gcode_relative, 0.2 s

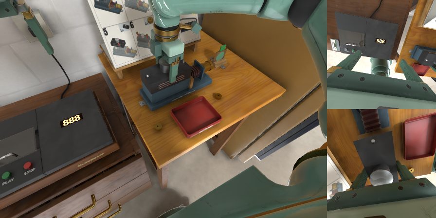R 535 -221 112, 0 1 -100, -100 -5 0, 76. L 557 114 265, 0 0 -100, 0 -100 0, 110. Base. Camera 179 -33 453, 52 -26 -81, -45 -89 0

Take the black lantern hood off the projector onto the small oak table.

T1 G91 G1 X-0.9 Y-0.4 Z3.9 A0.0 B0.0 C0.0 S65.6
